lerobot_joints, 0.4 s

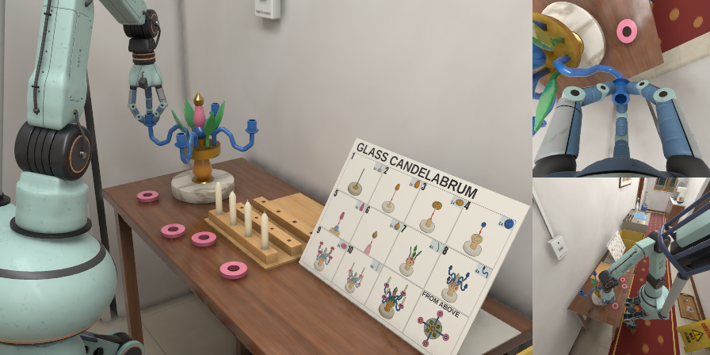R joints -32 2 112 -7 57 -76, 328 201 211, 0 -1 -100, -38 93 -1, 18, tips 0 -18 145, 14 9 146, -14 9 146. Torso joints 175. Base. Camera -538 -1146 669, 65 66 -38, 71 -70 -1
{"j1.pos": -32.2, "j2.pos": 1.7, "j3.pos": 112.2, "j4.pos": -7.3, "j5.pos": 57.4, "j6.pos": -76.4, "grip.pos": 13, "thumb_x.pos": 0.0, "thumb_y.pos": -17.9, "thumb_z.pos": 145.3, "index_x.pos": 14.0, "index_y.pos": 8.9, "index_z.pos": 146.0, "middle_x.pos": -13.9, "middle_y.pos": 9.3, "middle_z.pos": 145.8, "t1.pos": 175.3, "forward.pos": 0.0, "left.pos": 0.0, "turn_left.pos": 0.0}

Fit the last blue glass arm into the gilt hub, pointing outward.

{"j1.pos": -32.2, "j2.pos": 1.7, "j3.pos": 112.3, "j4.pos": -7.3, "j5.pos": 57.3, "j6.pos": -76.5, "grip.pos": 16, "thumb_x.pos": 0.0, "thumb_y.pos": -21.0, "thumb_z.pos": 145.4, "index_x.pos": 17.4, "index_y.pos": 10.4, "index_z.pos": 146.5, "middle_x.pos": -16.4, "middle_y.pos": 10.6, "middle_z.pos": 146.3, "t1.pos": 175.3, "forward.pos": -0.2, "left.pos": -0.1, "turn_left.pos": 0.0}
